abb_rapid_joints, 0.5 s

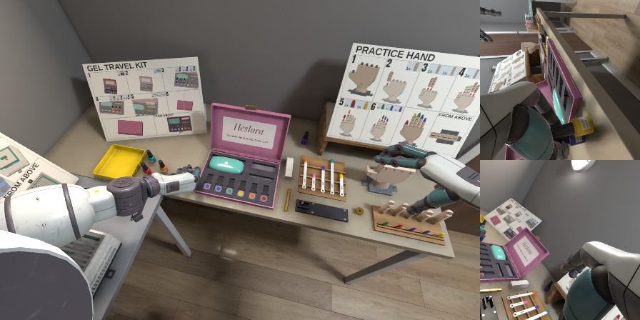R joints -12 53 17 132 78 -46 -23, 481 -301 252, 31 28 -91, 68 60 42, 119, tips 21 -14 152, 30 130 154, 6 130 155. L joints 3 66 -35 119 -23 -11 3, 519 294 49, 84 14 -53, -16 99 0, 1, tips 22 -42 153, 25 -73 154, 9 -54 89. Torso joints 552. Base. Head 13 54. Camera 121 16 742, 57 13 -81, 22 -98 0
T_ROB_R: MoveAbsJ [-11.9,52.7,16.6,131.7,78.4,-46.2,-23.2], vmax, fine, tool0;
T_ROB_R: g_MoveTo 119.0;
T_ROB_R: Set_thumb [21.4,-13.6,151.9];
T_ROB_R: Set_index [29.9,129.6,153.6];
T_ROB_R: Set_middle [5.8,130.3,154.5];
T_ROB_L: MoveAbsJ [2.8,65.7,-35.2,118.7,-23.0,-11.3,3.0], vmax, fine, tool0;
T_ROB_L: g_MoveTo 0.8;
T_ROB_L: Set_thumb [21.5,-42.1,152.6];
T_ROB_L: Set_index [24.6,-73.1,154.5];
T_ROB_L: Set_middle [8.8,-53.5,89.5];
Set_torso [552.2];
Set_base [0.0,0.0,0.0];
Set_head [12.8,54.4];

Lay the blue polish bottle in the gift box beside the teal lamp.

T_ROB_R: Set_thumb [21.2,-13.5,151.9];
T_ROB_R: Set_index [30.0,129.5,153.6];
T_ROB_R: Set_middle [5.7,130.2,154.5];
T_ROB_L: MoveAbsJ [21.8,74.2,-52.2,124.8,-3.2,-17.4,-2.6], vmax, fine, tool0;
T_ROB_L: g_MoveTo 0.2;
T_ROB_L: Set_thumb [22.5,-52.1,149.8];
T_ROB_L: Set_index [26.0,-63.3,151.7];
T_ROB_L: Set_middle [8.6,-53.9,83.4];
Set_base [-0.1,0.0,0.0];
